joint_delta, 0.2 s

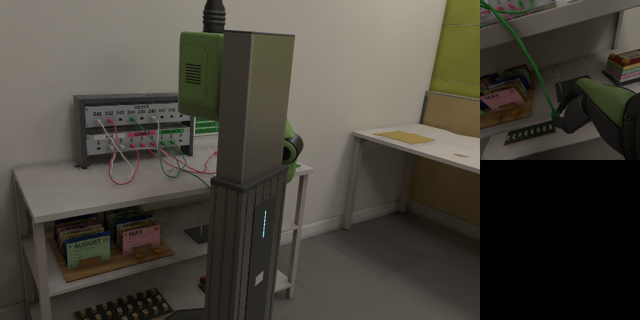R joints -36 15 61 26 78, 167 -265 578, 46 53 -71, 69 -72 -9, 2, tips 15 36 124, 17 60 125, 6 45 62, -10 43 56. Torso joints 722. Base. Camera -685 992 1352, 50 -81 -30, -84 -54 7

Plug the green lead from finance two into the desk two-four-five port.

R498499503499499498t505533484i505468483m500500500r500500500 T528 B500500500
